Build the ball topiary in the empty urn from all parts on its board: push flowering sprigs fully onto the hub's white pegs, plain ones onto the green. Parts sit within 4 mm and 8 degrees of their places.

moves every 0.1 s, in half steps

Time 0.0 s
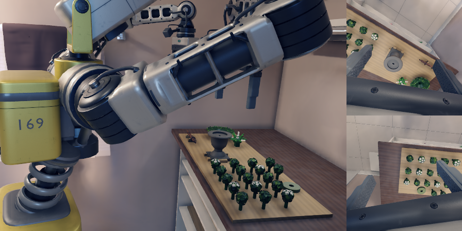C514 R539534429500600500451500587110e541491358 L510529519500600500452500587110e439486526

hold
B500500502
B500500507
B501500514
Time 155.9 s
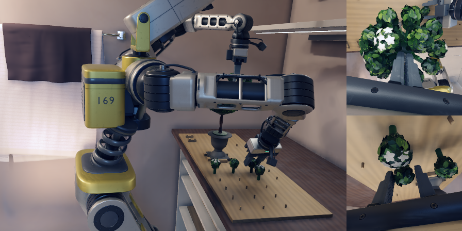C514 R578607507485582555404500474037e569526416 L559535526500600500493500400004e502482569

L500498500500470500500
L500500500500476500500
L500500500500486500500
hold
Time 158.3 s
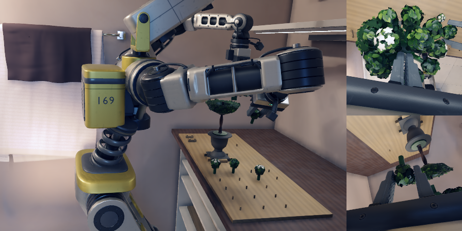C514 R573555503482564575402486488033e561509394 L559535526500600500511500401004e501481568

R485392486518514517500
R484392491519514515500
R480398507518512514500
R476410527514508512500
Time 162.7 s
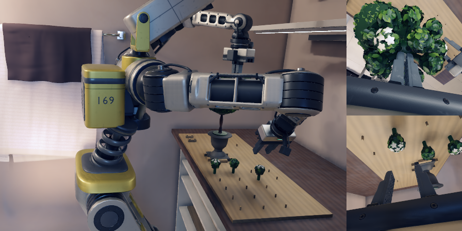C514 R581591492483580558403499474038e564521396 L559535526500600499563500423004e499477565

R508598503488496492500 L500498500500466500500
R501578504 L499498499501466501500
R493552501 L500498500500466500500
R493528498 L500500500500466500500
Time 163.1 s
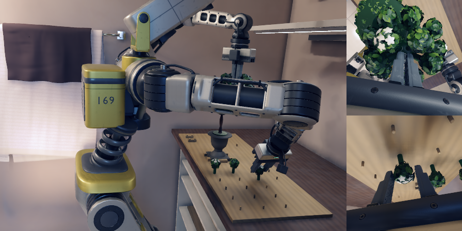C514 R580606492484582555404500473038e566528402 L559535526500600500581500442004e498475564

L499500501500466500500
L500500500500472500500
L500500500500478500500
L500498500500486500500
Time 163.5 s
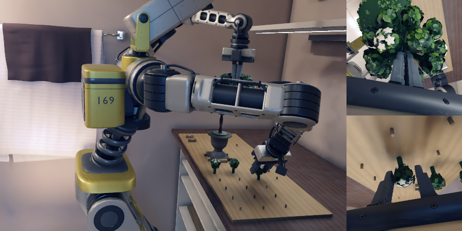C514 R580607492485582555404500473038e566528402 L559535526500600500591500459004e498474563

L500498500500494500500
hold
hold
R500500500500500500497
hold
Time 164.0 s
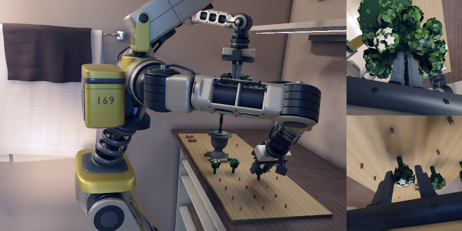C514 R580607492485582555404500473036e566528402 L559535526500600500592500460004e497474563

R497500500500500500497
hold
R500500500
R505500503
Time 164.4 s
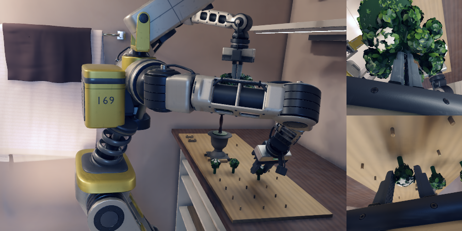C514 R580607492485582555404500473035e566528402 L559535526500600500592500460004e497474563

R508496503
R507486502
R504462502501500499500
R501434501
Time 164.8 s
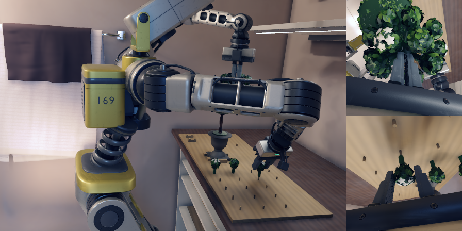C514 R581601493484582555404500473035e566527402 L559535526500600499592500460004e497474563

R497412503505502503500
R490400507510506508500
R485394508514510512500
R480392510518512517500e482468468
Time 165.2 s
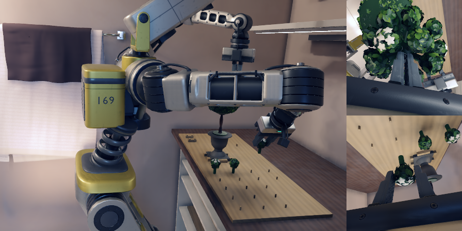C514 R579579494483576563402495479035e564519396 L559535526500600499592500460004e497474563

R478392512520514517500
R481392512520514517500
R481392512520514517500
R480392510520512517500
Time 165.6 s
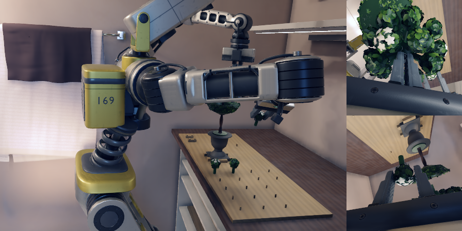C514 R574555497481563575402486488035e559513389 L559535526500600499592500460004e497474563

R480390510520512517500
R481390512519514518500
R479396522518512517500
R475406535516510512500
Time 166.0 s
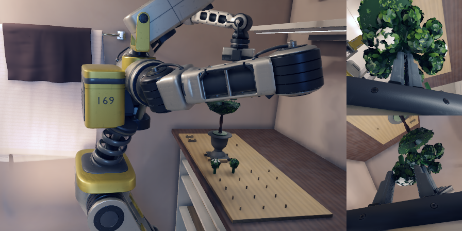C514 R570532500482550585403475494035e556509385 L559535526500600500592500460004e497474563

R473426551511506509500
R474452558
R482474549503502500500
R493490522
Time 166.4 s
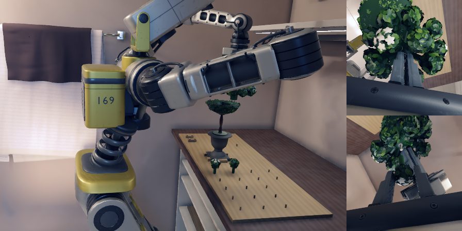C514 R565522511483546587404472496035e558502393 L559535526500600499592500460004e497474563

hold
hold
hold
R498508507511502501496
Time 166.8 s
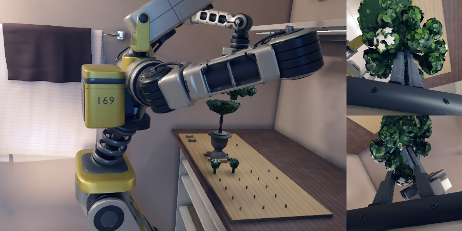C514 R565522511483545588404473496035e558502393 L559535526500600499592500460004e497474563

R495514512521506503509
R496516514527508503500
R496516514527506503500
R497514511
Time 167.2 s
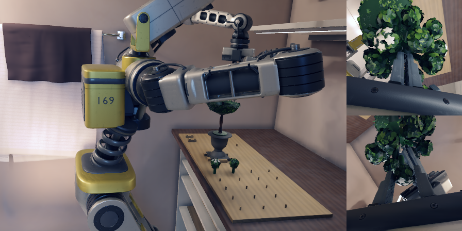C514 R564526514486528595404471495035e559510391 L559535526500600500592500460004e497474563

R497510508506502500500
R495508507
R497510505
R500508506
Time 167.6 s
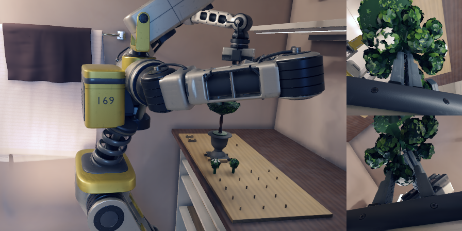C514 R564528515487527596404471495035e560512391 L559535526500600500592500460004e497474563

R498506504
R498504504
hold
R500500500
hold
R500502500
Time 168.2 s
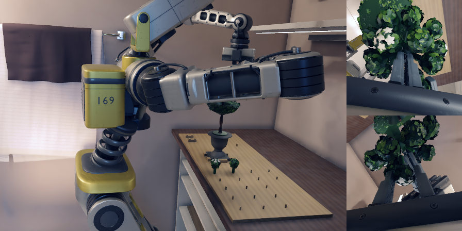C514 R563529516487527595404471495035e560512392 L559535526500600500592500460004e497474563

R498506504
R497512508
R495512510
R497510508
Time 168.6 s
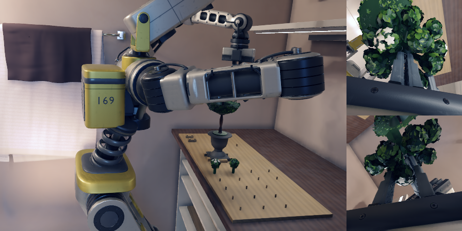C514 R563530517487527596404471495035e561512393 L559535526500600500592500460004e497474563

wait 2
R500500500
hold
R500500500499500501510
R500500500499500501503
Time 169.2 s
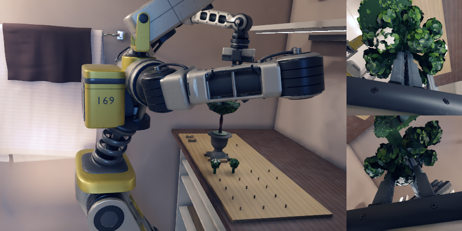C514 R563531518487527595404471495040e561512394 L559535526500600500592500460004e497474563

R500498497
R506482473
R514472447499498499500
R518496427492496494500
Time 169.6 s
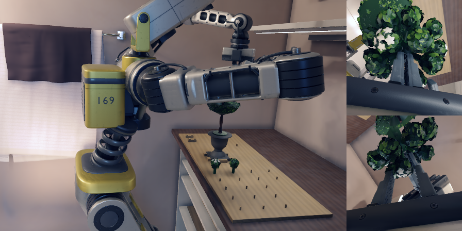C514 R564528512487528595404471495038e559512389 L559535526500600499592500460004e497474563

R515536424485492489500 L500500500500498500500
R509576438480488486500 L500500500500492500500
R502602458475486485500 L500500500500486500500
R497612476471486483500e505498509 L500500500500476500500
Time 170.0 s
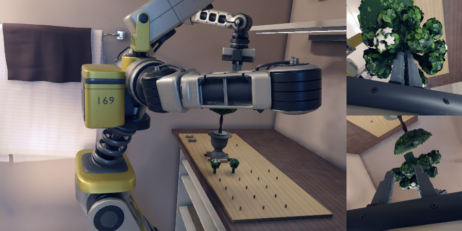C514 R566542499483543589402480491038e555517381 L559535526500600499594500466004e497474562

R492616491470486481500e516490526 L500500500500468500500
R490612507470486481500 L499498501500466500500
R489612512470486481500 L500498500500466500500
R489610515470486481500 L500500500501466501500e501500499
